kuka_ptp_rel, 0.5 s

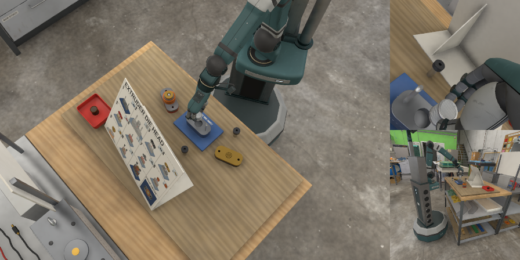R joints 27 -1 124 20 0, 475 -199 938, -1 0 -100, 89 -46 -1, 23, tips 15 24 124, 22 64 125, 5 61 125. Torso joints 487. Base. Camera 1040 -69 2137, -38 -9 -92, -27 96 1

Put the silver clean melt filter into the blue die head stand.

PTP_REL {A1 -0.30, A2 2.47, A3 1.61, A4 -4.07, A5 0.24}
GRIP(8.6)
SET_thumb({thumb_x 1.1, thumb_y -4.8, thumb_z 2.0})
SET_index({index_x -0.9, index_y 2.5, index_z 1.4})
SET_middle({middle_x -0.2, middle_y 2.9, middle_z 1.3})
